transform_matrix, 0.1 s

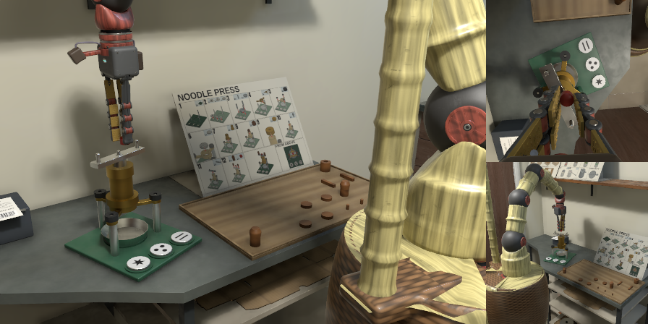R 565 382 1064, -1 -1 -100, -98 -18 1, 20. Base. Camera -429 566 1372, 85 -39 -35, -41 -91 1
matrix: 0.181 -0.984 -0.007 0.565 -0.984 -0.181 -0.007 0.382 0.006 0.008 -1.000 1.064; gripper: 0.020
base: 0.000 0.000 0.000

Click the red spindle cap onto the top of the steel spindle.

matrix: 0.182 -0.983 -0.001 0.576 -0.983 -0.181 -0.001 0.395 0.001 0.001 -1.000 1.056; gripper: 0.000
